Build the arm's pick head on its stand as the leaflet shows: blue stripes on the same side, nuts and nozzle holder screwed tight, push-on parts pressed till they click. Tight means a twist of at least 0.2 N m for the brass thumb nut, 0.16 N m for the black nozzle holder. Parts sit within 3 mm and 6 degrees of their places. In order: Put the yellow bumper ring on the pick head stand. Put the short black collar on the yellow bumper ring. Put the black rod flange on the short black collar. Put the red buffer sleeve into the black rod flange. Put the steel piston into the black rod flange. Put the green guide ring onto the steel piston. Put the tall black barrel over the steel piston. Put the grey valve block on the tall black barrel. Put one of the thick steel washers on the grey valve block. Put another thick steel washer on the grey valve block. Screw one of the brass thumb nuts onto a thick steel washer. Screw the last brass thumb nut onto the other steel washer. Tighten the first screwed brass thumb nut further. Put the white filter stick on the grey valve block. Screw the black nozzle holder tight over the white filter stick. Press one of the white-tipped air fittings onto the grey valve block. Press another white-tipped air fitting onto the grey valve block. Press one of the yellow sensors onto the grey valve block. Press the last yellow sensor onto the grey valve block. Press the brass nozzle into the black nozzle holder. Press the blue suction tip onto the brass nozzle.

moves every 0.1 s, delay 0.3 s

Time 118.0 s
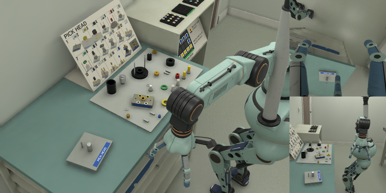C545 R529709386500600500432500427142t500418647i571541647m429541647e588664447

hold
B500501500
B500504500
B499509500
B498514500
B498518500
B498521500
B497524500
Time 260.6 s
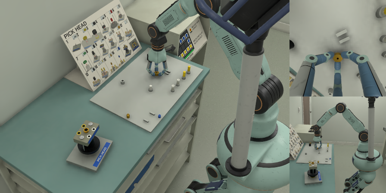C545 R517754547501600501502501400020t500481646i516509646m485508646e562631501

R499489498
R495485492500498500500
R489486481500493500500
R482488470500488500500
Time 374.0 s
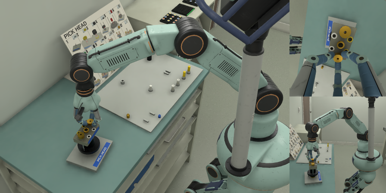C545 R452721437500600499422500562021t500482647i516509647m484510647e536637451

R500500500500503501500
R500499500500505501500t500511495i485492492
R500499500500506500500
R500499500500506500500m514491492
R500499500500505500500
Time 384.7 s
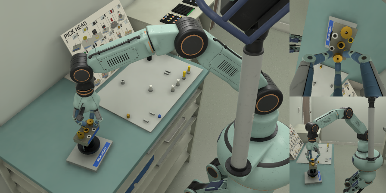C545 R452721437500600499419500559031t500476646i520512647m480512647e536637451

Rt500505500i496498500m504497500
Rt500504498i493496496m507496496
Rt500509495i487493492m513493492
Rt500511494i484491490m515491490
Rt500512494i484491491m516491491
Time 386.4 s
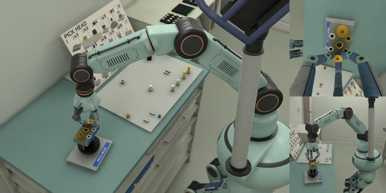C545 R452722437500600499428500570018t500483646i516508646m488510646e536637451

R500499500500506500500i477490486
R500499500500506500500m516484488
R500499499500506500500
R500499499500505500500i476492487m515483488
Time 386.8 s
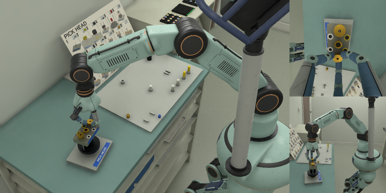C545 R452722437500600499434500575018t500483645i516507646m488510646e536637451

R500499500500505500500
R500499500500506500500
R500499500500506500500i475493486m514481488
R500499500500506500500
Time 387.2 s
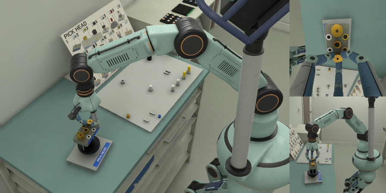C545 R452721437500600499441500581018t500483645i517506646m489511646e536637451

R500499500500506500500
R500499500500506500500
R500499500500507500500t501517492i474495486m513479488
R500499500500507500500
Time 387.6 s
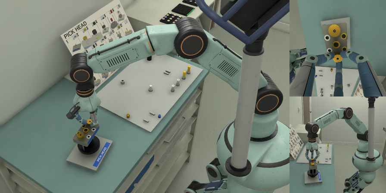C545 R452721437500600499448500585018t500482645i517506646m489511645e536637451

R500499500500506500500t501517492m512478488
R500499500500506500500
R500499500500506500500
R500499500500506500500t501517491i474496486m511477488
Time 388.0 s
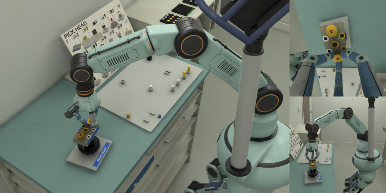C545 R452721437500600499455500589018t500482646i517506646m489511645e536637451

R500499500501505500500
hold
R500500499500502500500
Rt501518491m511477488
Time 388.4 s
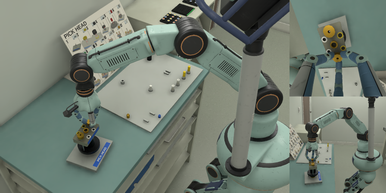C545 R452721437500600499462500592017t500482646i516507646m489510645e536637451

hold
hold
Rt501509496i488496494m507489494
Rt500499500i500499500m501500500
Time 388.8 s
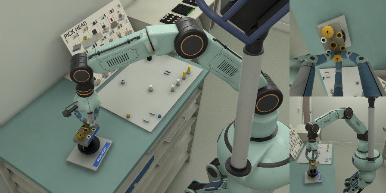C545 R452721437500600500463500593017t500482646i515508646m488510646e536637451

Rt500498500i502501500m498501500
Rt500497500i502502500m497501500
R500500500
hold
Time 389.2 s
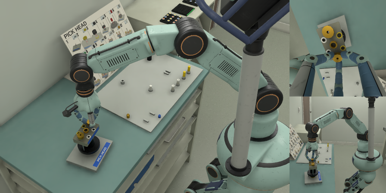C545 R452721437500600500464500593021t500480646i517508646m488512646e536637451

Rt500501500
Rm499498500
hold
Rm500498499
hold
R500496500
R500489500
R504485505500499500500
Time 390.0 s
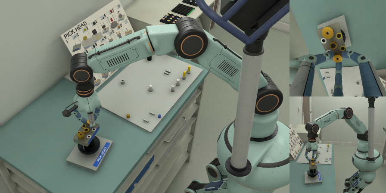C545 R452721437500600500464500593024t500479646i518510646m485512646e536637451

R511485514500498500500m498501500
R518492526500496500500t500499500i501501500m497501501
R524504534500494500500m496501501
R527513538500494500500t500498501m497500501
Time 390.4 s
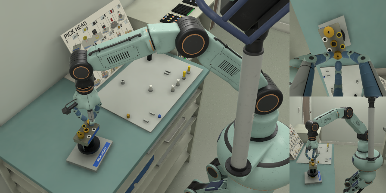C545 R453718438500600500464500593024t500480646i518510646m485511645e538636451

R529515541500494500500
R529515540500494500500t500499500
R529515540501494500500i501501501
R529515540501494499500
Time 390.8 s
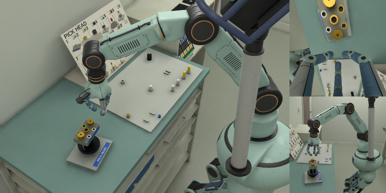C545 R464719454499600499456500590028t500478647i519511646m481512646e548626460

R528515540501494499500
R528516540500494500500
R529515540500494500500
R529515539501494499500
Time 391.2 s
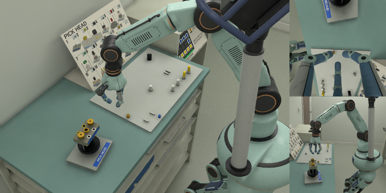C545 R476726472499600500448500585029t500477646i520511647m481511646e555621467

R528515539501494499500
R527515539500494500500
R528515540500494500500
R529515540501494500500
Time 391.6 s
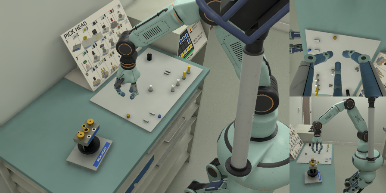C545 R489732489500600500440500580029t500477646i520511647m481511646e560620474

R528515540501494500500
R525514536501494499500
R521512530501495499500
R515509521501497500500
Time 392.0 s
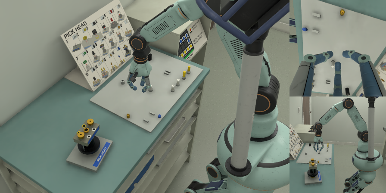C545 R501739507499600499433500574029t500477646i520511647m481511646e563620481

R509508512
R504507505500499500500
R501505502
R500503501
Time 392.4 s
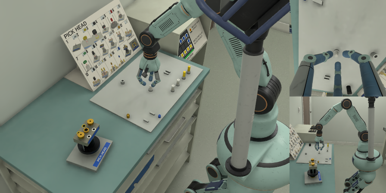C545 R509744519499600500428500570029t500477646i520511647m481511646e564621485

hold
hold
hold
hold
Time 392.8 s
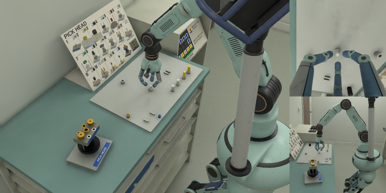C545 R510746519500600500428500569029t500477646i520511647m481511646e563622486

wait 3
R500505500
R500509500501500499500
R500510500
R500508500500500500500
R500506500
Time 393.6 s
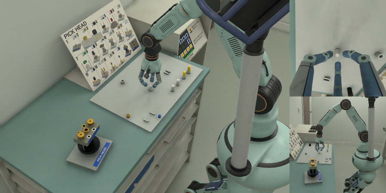C545 R510748519500600500428500569029t500477646i520511647m481511646e562623486

hold
R500501500
hold
hold
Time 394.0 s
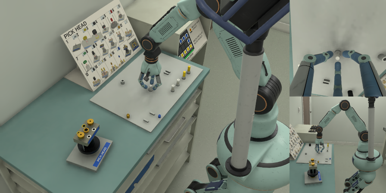C545 R510750519500600500428500569029t500477646i520511647m481511646e561624487

Rt500504500i495497500m504497500
hold
Rt500505500i495497499m504497500
Rt500505500i495497499m504497500
Rt500504500i495497500m504498500
Rt500505500m505498500
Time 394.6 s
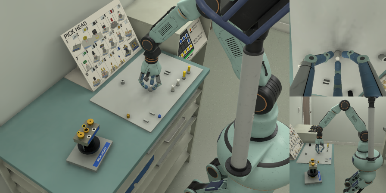C545 R510751519500600500428500569021t500481646i516509647m484509647e561624487

Rt500504500i496498500m505498500
Rt500505500i495497500m505497500
Rt500501499i497498498m502498498
Rt500504497i493496495m506496495
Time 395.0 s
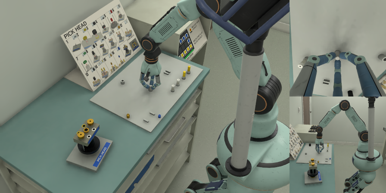C545 R510751519500600500428500569011t500487647i511506647m488507647e561624487

R500501500t500508495i489494493m510494493
Rt500509496m511494494
R500496499
R500490499
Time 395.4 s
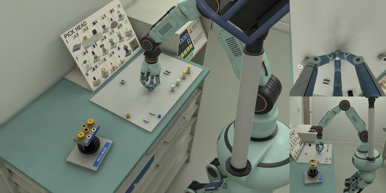C545 R510751519500600500428500569008t500487646i510505646m489506646e561624487

R496484494500499500500
R488481483500498500500i490494494
R481480472500496500500
R475481464500495500500
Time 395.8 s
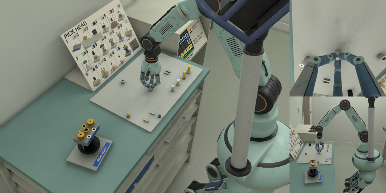C545 R510748519500600500428500569007t500488646i509506646m490506646e562622486

R473482461500495500500
R472483459499495500500
R472482460499495500500
R473483461499495500500
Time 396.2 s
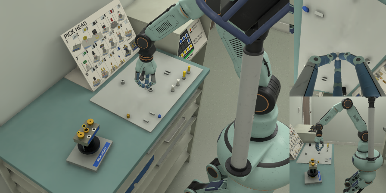C545 R502740508500600501424500565007t500488646i510506646m490506646e562620480

R473483460499494500500
R473482459499494500500
R472482459500495501500
R472482459500495501500
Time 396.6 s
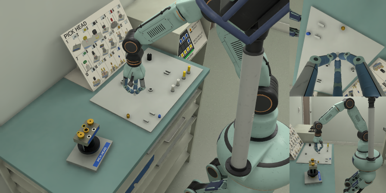C545 R489732488500600500419500558007t500488646i509506646m490506646e559620471

R473483461499495500500
R473483461499494500500
R472483460499494500500
R472482459499495500500
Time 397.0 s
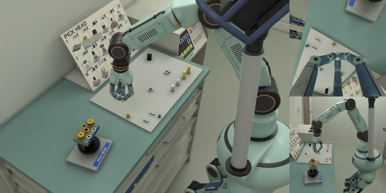C545 R477723470500600501414500552007t500488646i509506646m490506646e554621465

R473483461500495501500
R473483461500495501500
R472483460499494500500
R473484461499493500500
